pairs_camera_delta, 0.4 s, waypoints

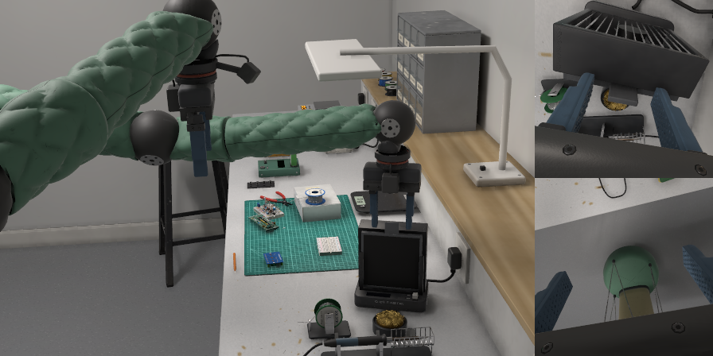R -102 -36 1142, 5 93 36, 3 36 -93, 110. L 255 89 1485, 5 95 32, 96 4 -26, 58. Camera 818, -5 -93 -36

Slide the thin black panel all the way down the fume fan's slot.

R: position x=+1 y=+1 z=+0 rotation rx=+0.0 ry=+0.0 rz=+0.1 | L: position x=-2 y=-14 z=-4 rotation rx=-0.2 ry=+0.1 rz=-0.4
